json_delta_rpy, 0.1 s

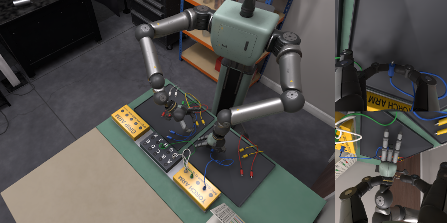R 575 5 181, -12 77 -62, -94 -28 -17, 35, tips 0 -27 129, 23 102 129, 0 26 131, -23 102 129. L 567 125 30, 1 -6 -100, -10 99 -6, 6, tips 0 14 127, 23 -89 140, 0 -10 130, -23 -89 140. Base. Camera 1237 267 1271, -50 -32 -81, -52 85 -1

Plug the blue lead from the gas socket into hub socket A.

{"right": {"position": {"x": 3.0, "y": 3.3, "z": 1.5}, "rotation": {"roll": -2.9, "pitch": 7.2, "yaw": -6.7}}, "left": {"position": {"x": 1.3, "y": -1.6, "z": 9.7}, "rotation": {"roll": -1.3, "pitch": -2.2, "yaw": -3.0}, "grip": 0.00}}
